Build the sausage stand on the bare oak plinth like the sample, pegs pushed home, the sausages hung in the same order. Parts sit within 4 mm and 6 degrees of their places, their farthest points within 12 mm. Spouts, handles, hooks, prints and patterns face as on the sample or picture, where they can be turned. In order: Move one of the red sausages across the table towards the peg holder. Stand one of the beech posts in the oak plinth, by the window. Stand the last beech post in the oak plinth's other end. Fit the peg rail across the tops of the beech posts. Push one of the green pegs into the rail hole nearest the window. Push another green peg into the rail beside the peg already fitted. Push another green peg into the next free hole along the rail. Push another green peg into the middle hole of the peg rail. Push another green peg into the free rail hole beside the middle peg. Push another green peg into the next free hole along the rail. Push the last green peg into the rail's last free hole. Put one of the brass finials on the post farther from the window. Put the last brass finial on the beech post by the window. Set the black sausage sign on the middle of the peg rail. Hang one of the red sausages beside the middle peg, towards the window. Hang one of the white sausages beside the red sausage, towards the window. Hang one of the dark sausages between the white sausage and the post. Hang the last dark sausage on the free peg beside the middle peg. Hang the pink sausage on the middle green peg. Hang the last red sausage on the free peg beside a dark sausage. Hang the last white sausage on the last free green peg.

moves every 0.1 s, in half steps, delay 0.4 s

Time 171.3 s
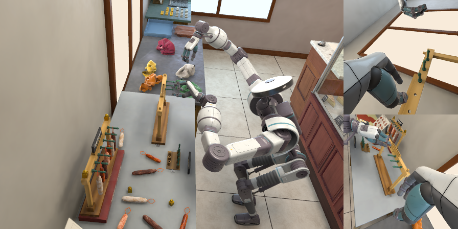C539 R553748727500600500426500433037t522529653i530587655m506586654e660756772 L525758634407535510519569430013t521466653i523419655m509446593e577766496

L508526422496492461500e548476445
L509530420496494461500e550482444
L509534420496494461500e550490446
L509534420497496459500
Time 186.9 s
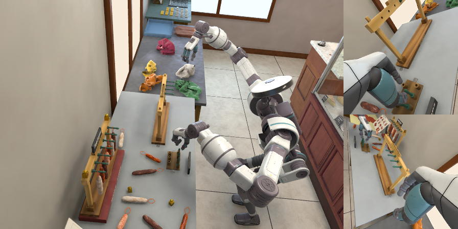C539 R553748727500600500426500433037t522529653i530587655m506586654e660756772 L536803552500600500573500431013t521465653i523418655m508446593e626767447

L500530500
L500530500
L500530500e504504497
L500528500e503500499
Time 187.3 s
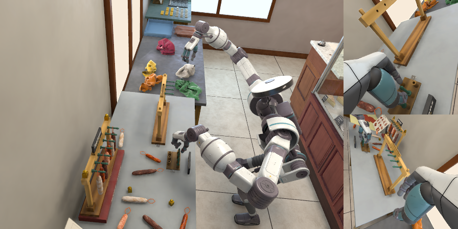C539 R553748726500600500426500433037t522529653i530587655m506586654e660756772 L536810552500600500573500431013t521465653i523418655m508446593e627769446

L500522500
L500512500
L502508501
Lt500499500i500501500
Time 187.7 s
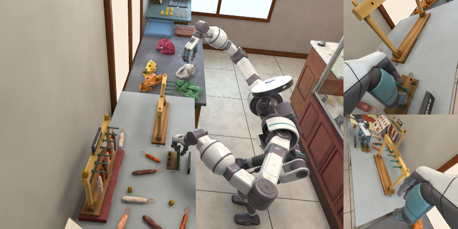C539 R553748726500600500426500433037t522529653i530587655m506586654e660756772 L536816552500600500573500431013t521465653i523418655m508446593e627771446

Lt500496500i500504500
L500498500
Lt500496500i501504500
Lt500496500i501504500
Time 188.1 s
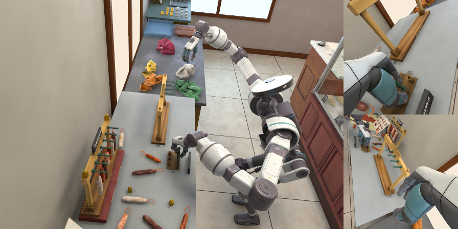C539 R554748726500600500426500433037t522529653i530587655m506586654e660756772 L536819552500600500573500431013t521465653i523418655m508446593e628771446

Lt500496500i501504500
Lt500496500i500504500
Lt500496500i500504500
Lt500496500i500504500
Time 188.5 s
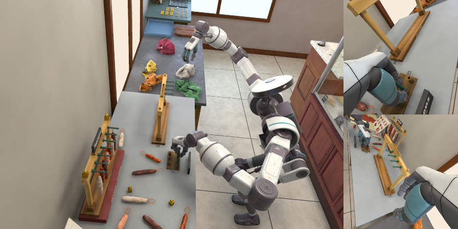C539 R554748726500600500426500433037t522529653i530587655m506586654e660756772 L536819552500600500573500431007t521462653i523422655m508446593e628771446

Lt500496500i501504500
Lt500496500i501504500
Lt500499499i500502499
L500492500t500495498i500506498m500500498
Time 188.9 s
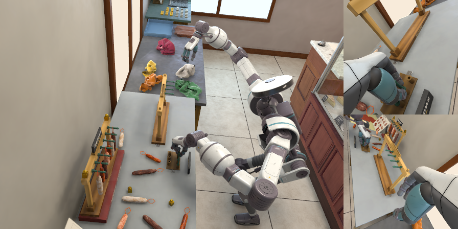C539 R553748726500600500426500433037t522529653i530587655m506586654e660756772 L536819552500600500573500431000t522457653i524427655m508446593e627771446

L500482500t501490496i502510496m500501496
L499464502t501489496i502510496
L499450506501502503500i502510497m500500496
L498448528499502511500t501490497i501510497m500500496
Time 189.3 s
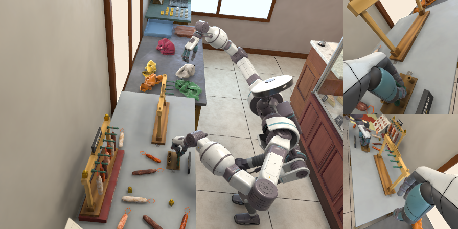C539 R554748726500600500426500433037t522529653i530587655m506586654e660756772 L536819552500600500573500431000t522455654i525429655m508446593e627771446

L498454552500500520500m500500496
L497464578500500529500m500500496e467484518
L496470593499502535500e460482525
L495472599500502538500m500500496e451486530
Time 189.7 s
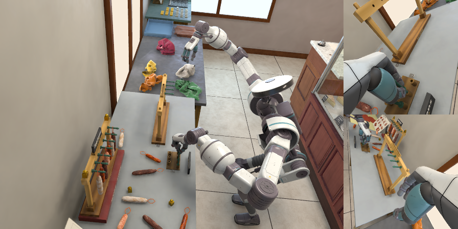C539 R553748726500600500426500433037t522529653i530587655m506586654e660756772 L536813553499600500572501431000t521453652i525430654m508447589e627770446

L494470599502502538500e445490536
L492466593501502540500t502490497m500499497e445492538
Re500504500 L492464589501502540500e442498544
Re502500501 L489458585502502538500e441502545
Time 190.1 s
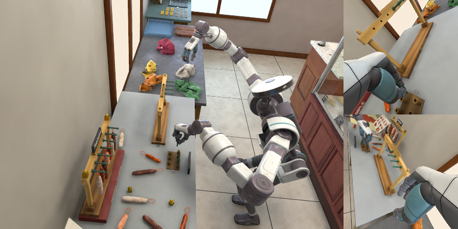C539 R554748726501600500426500433037t522529653i530587655m506586654e660756772 L535804567480598499571514430000t521453652i524430655m508446584e621767450

Re502498501 L486454582504502539500m500499498e442502548
Re500500500 L484450576503502541500e446504550
L485450570504502539500e449508547
L486448564504502539500e454510547
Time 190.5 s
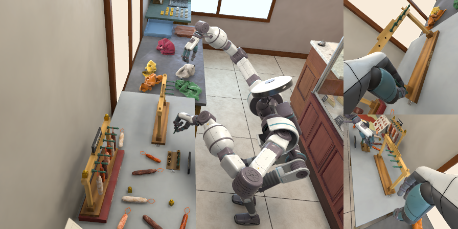C539 R554748726501600500426501433037t522529653i530587655m506586654e660757772 L532797587454589500563533430000t521453652i524430655m509445580e609765459

L487450556504502539500e459518540
L492456549504502539500e463526536
L495464544506500540500e466530535
L497468539505500542500e470530535
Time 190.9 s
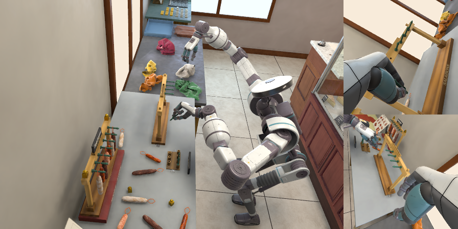C539 R554748727501600500426500433037t522529653i530587655m506586654e660756772 L528785604431572503551551430000t521453652i524430655m509444578e597765469

L504478535503500541500e473534534
L509486528504498539500e476544528
L510492525504498539500e478550527
L512500521504498539500e482552525
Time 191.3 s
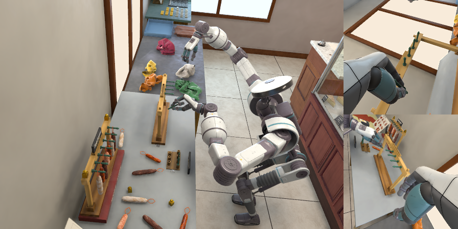C539 R554748727501600500426500433037t522529653i530587655m506586654e660757772 L526776614416554505536563431000t521453652i524430655m509444578e589769478

L509504518505498537500e485548522
L496504514504498529500
L481504509501498521500
L473504505
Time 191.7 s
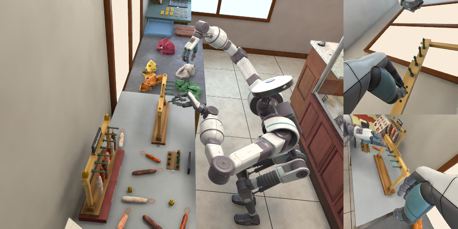C539 R554748727500600500426500433037t522529653i530587655m506586654e660756772 L527769622403524506514574434000t521453652i524430655m509444578e584777484

L477504502t503491497
L487502500
hold
hold
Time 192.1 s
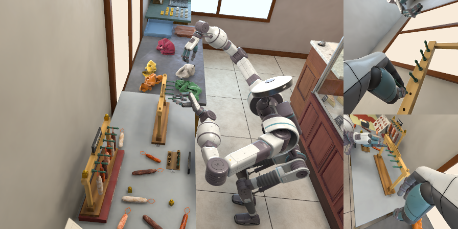C539 R554748727500600500426500433037t522529653i530587655m506586654e660756772 L526768625400503506498577436000t521453652i524430655m509444578e581785489

hold
L498500499499504502500
L496500498500506504500
L493502497500508504500
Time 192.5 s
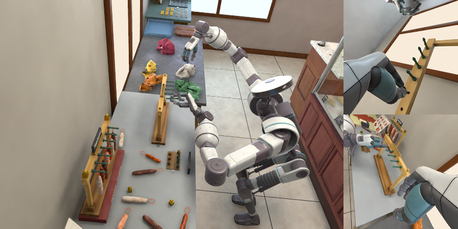C539 R553748726500600500426500433037t522529653i530587655m506586654e660756772 L523768626400501505498577436000t522454652i524430655m509444578e581786489

L488502497500510504500
L486500498500508504500e509498486
L483500499501506503500e504498495
L486500502e500498500
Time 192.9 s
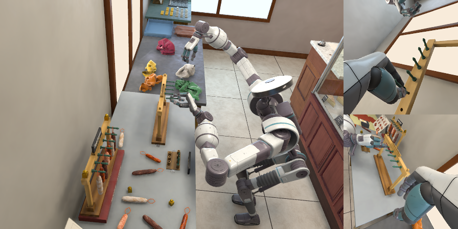C539 R554748727500600500426500433037t522529653i530587655m506586654e660756772 L523768626400500508495576436000t522454652i524430655m509444578e582786488

L490502502
L496500500
hold
hold
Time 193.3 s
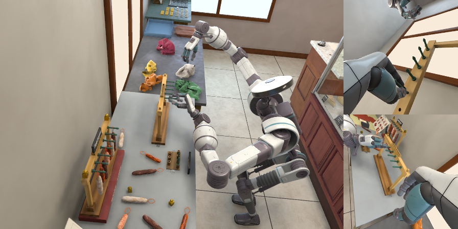C539 R554748726500600500426500433037t522529653i530587655m506586654e660756772 L520768625401497513489576436000t522454652i524430655m509444578e583787485

hold
L494500499t502488496i502513495
L491500500499502497500i502514495
L483500499
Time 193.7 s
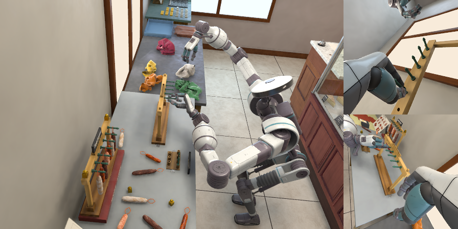C539 R554748727500600500426500433037t522529653i530587655m506586654e660756772 L519768625401497514489577437000t522453652i524430655m509444578e583787485

L475498497500502496500t502487496
L466500497
L461502499e497494501
L458504500
L461502499
